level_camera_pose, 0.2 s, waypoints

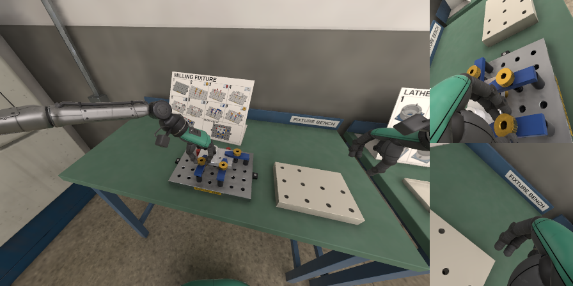R 408 295 262, 0 100 0, 14 0 99, 50, tips 15 15 124, 24 79 125, 6 79 125, -10 40 66, -22 39 60. L -48 383 347, -1 100 0, -99 -1 -12, 23, tips 17 -27 124, 24 -65 125, 6 -66 125, -10 -43 56, -22 -42 51. Base. Head -2 35. Camera 472, 0 66 75, 100 0 0
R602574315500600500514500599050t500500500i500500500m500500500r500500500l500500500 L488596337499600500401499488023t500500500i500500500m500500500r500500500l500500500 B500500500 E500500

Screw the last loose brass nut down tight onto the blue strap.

R602574316500600499514501599050t500499500i501501500r500500499 L488596338500600500405500532009t498472490i498515495m500512496l501501501
